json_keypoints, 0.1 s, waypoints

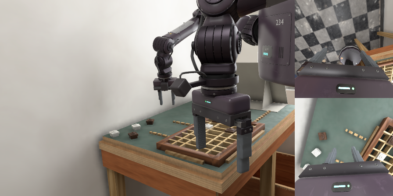R 433 -401 154, -6 -16 -99, -94 34 0, 49. L 476 373 237, 0 0 -100, 31 -95 0, 110. Base. Camera 655 824 462, -10 -97 -22, -99 12 -8
{"right": {"points": [440.4, -381.2, 272.5, 465.3, -412.3, 154.3, 400.9, -388.8, 154.4]}, "left": {"points": [476.7, 373.1, 356.6, 496.5, 311.1, 236.6, 455.9, 434.6, 236.6]}, "base": [0.0, 0.0, 0.000]}

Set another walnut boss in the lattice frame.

{"right": {"points": [485.0, -438.5, 233.8, 514.4, -458.4, 114.1, 449.8, -435.3, 114.1]}, "left": {"points": [477.5, 372.1, 356.4, 496.7, 310.5, 236.2, 457.1, 434.3, 236.6]}, "base": [-0.4, -0.2, 0.001]}
